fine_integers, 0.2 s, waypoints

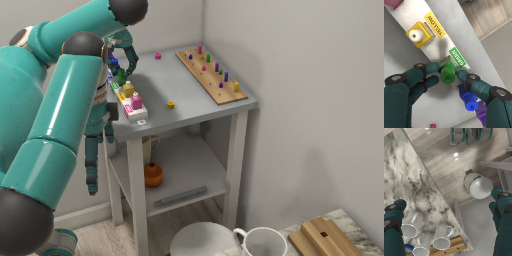R 331 -184 241, 0 0 -100, 0 100 0, 126, tips 0 -75 146, 12 74 147, -12 74 147. L 284 433 84, 0 0 -100, -97 25 0, 27, tips 0 23 145, 12 -21 146, -12 -22 147. Base. Camera 504 -875 847, 1 80 -60, 100 0 2
33103,-18433,24083,-10,31409,5,12610,0,-7490,14558,1152,7364,14674,-1151,7364,14674,28413,43328,8411,19285,-24780,33,2719,0,2282,14503,1152,-2129,14639,-1152,-2164,14664,0,0,0

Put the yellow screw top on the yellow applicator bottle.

33094,-18418,24091,-15,31410,4,12610,0,-7487,14559,1152,7360,14675,-1151,7360,14675,28413,43328,9211,19346,-24727,56,2714,0,2254,14549,1152,-2102,14644,-1152,-2148,14670,14,1,1
